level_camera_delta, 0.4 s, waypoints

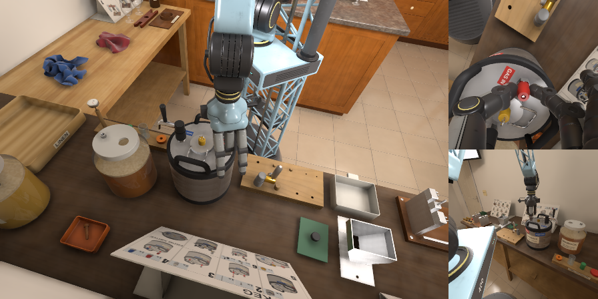R 34 522 428, 1 100 0, 23 0 -97, 14, tips 0 -20 175, 30 97 175, 0 18 178, -30 97 175. Base. Camera 763, 5 79 61, 100 -7 0

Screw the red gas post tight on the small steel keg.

R500500500500515501502t500499500i500502499m500501500r500503499 B500500500
